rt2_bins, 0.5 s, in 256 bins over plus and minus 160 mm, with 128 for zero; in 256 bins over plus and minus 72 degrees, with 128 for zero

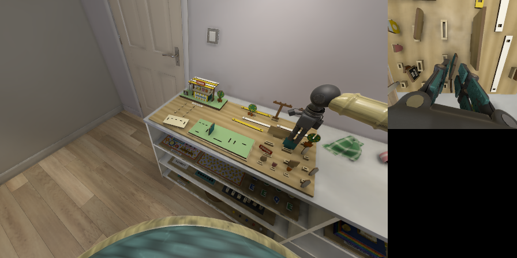R 689 -406 102, 0 0 -100, 78 -63 0, 22. Base. Head 9 44. Camera 131 12 630, 71 11 -69, 15 -99 0

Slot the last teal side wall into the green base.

0 128 129 104 128 128 128 205 128 128 128 128 128
